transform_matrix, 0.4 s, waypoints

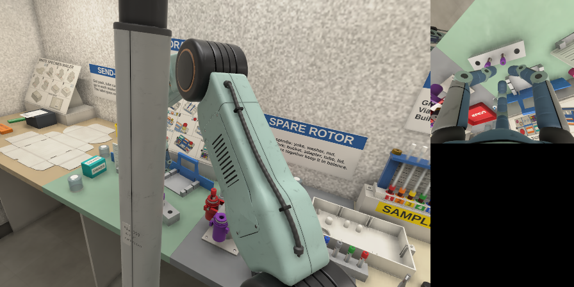R 313 508 997, 0 -1 -100, 91 42 0, 25, tips 0 -20 147, 18 10 147, -18 10 147. Base. Camera -225 36 1474, 81 38 -44, 46 -88 8
matrix: -0.415 0.910 0.003 0.313 0.910 0.415 -0.009 0.508 -0.009 -0.001 -1.000 0.997; gripper: 0.025; thumb: 0.000 -0.020 0.147; index: 0.018 0.010 0.147; middle: -0.018 0.010 0.147
base: 0.000 0.000 0.000

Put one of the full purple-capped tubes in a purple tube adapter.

matrix: -0.409 0.912 0.005 0.315 0.912 0.409 -0.001 0.509 -0.003 0.004 -1.000 0.927; middle: -0.018 0.011 0.147
